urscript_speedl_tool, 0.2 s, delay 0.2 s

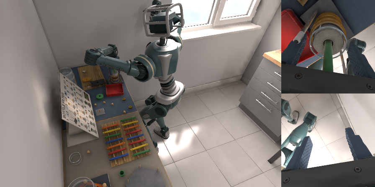R 101 639 1498, -17 98 -1, -8 0 100, 60. L -205 861 1172, 0 100 -1, 53 1 85, 74. Base. Camera 979, 1 69 72, 100 -2 0

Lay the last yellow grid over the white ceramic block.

speedl(in_tool([0.000, 0.000, 0.000, 0.00, 0.00, 0.00]), a=5) # right
rq_move(117) # right
speedl(in_tool([0.002, 0.003, -0.219, 0.00, 0.00, 0.00]), a=5) # left
rq_move(84) # left
set_base([0.000, 0.000, 0.00])
